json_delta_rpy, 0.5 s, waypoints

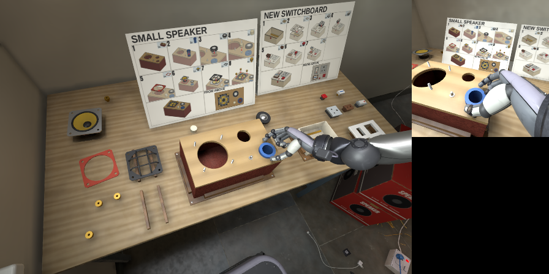R 511 -63 137, 17 66 -73, 97 -26 -1, 32, tips 13 9 104, 12 70 105, 5 36 62, -9 34 55. Base. Camera 359 257 630, 43 -29 -85, -42 -90 9

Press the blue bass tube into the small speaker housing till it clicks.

{"arm": {"position": {"x": 0.0, "y": 0.1, "z": 1.4}, "rotation": {"roll": 0.0, "pitch": 0.0, "yaw": 0.1}, "grip": 0.29, "thumb": {"thumb_x": 0.0, "thumb_y": 5.1, "thumb_z": 1.0}, "index": {"index_x": 0.0, "index_y": -5.0, "index_z": 0.0}, "middle": {"middle_x": 0.0, "middle_y": 0.1, "middle_z": 0.0}, "ring": {"ring_x": 0.0, "ring_y": 0.0, "ring_z": 0.1}}}
